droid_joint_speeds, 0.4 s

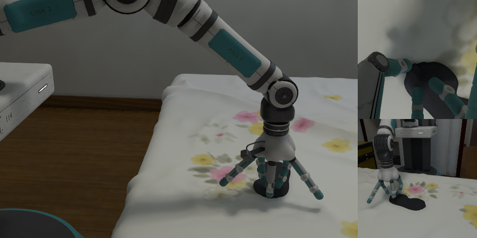R joints -12 67 63 0 49 -70, 722 136 29, 0 0 -100, 16 99 0, 36, tips 0 -26 146, 113 -37 129, 15 21 146, -15 21 146, -113 -37 129. Torso joints 370. Camera 602 -880 622, -10 92 -38, 99 11 0

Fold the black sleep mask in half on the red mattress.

[0.00, 0.02, 0.00, 0.00, -0.01, 0.00, 0.77, 0.000, 0.000, 0.000, 0.000, 0.000, 0.000, 0.000, 0.000, 0.000, 0.000, 0.000, 0.000, 0.000, 0.000, 0.000, 0.000]
